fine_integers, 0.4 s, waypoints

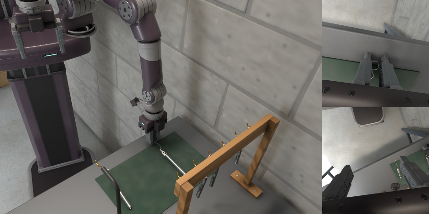R 283 54 378, 0 0 -100, 0 100 0, 94. L 399 360 12, 2 1 -100, -31 95 0, 19. Base. Camera 1062 65 810, -68 33 -66, 38 92 6
28260,5355,37795,-1,-31393,41,9400,39881,35999,1244,-4869,30797,115,1928,0,0,0

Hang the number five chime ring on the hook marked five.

28231,5313,37814,-1,-31410,16,9400,42314,36679,6754,-4360,26736,1773,1528,66,11,0
